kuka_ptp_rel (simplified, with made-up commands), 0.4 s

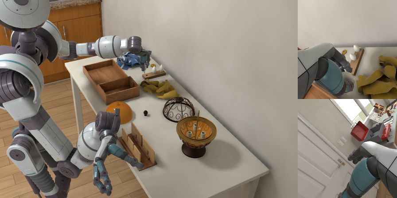R joints 30 -1 22 133 -63 -81 101, 490 -588 479, 69 -68 -25, -70 -72 0, 119, tips 21 -14 152, 30 130 154, 6 130 155. L joints 10 54 4 106 19 -96 76, 543 653 161, 1 0 -100, -32 -95 -1, 23, tips 21 -35 153, 33 -78 155, 9 -80 154. Torso joints 562. Base. Camera 558 -1369 1379, 1 80 -59, 100 1 2

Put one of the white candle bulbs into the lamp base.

L: PTP_REL {A1 -3.96, A2 0.91, A3 -1.98, A4 11.89, A5 1.93, A6 1.32, A7 -3.28}
L: GRIP(8.8)
